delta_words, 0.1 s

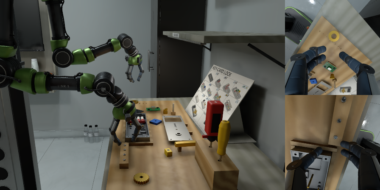R -68 418 855, 1 100 -3, -95 0 -32, 44, tips 0 -34 146, 12 27 147, -12 27 147. L -45 298 1412, -1 100 0, 79 1 61, 31, tips 0 25 146, 12 -23 147, -12 -23 147. Base. Camera 465, 0 27 96, 100 0 0

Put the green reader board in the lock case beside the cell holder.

R right 2 up 5 near 4 tipaway 0 close 1t500501500i500499500m500500500 L right 3 down 3 near 4 ccw 1 close 4t500497499i500502500m500502500 B500500500
